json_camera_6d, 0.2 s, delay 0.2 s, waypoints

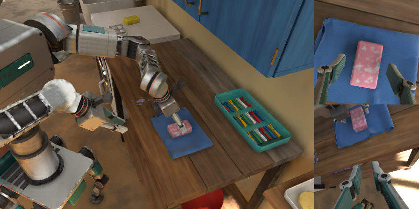R -127 73 833, 51 36 78, 32 76 -56, 22. L 89 73 993, 38 57 73, 37 63 -69, 81. Camera 792, 0 -73 -68
{"right": {"position": [-0.127, 0.073, 0.833], "rotation": [0.797, -0.539, -0.271, 0.324, 0.761, -0.562], "gripper": 0.022}, "left": {"position": [0.089, 0.073, 0.993], "rotation": [0.847, -0.531, -0.031, 0.369, 0.628, -0.685], "gripper": 0.081}}

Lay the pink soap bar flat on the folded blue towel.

{"right": {"position": [-0.128, 0.073, 0.833], "rotation": [0.795, -0.543, -0.270, 0.327, 0.759, -0.563], "gripper": 0.022}, "left": {"position": [0.036, 0.000, 0.988], "rotation": [0.847, -0.531, -0.030, 0.370, 0.629, -0.683], "gripper": 0.081}}
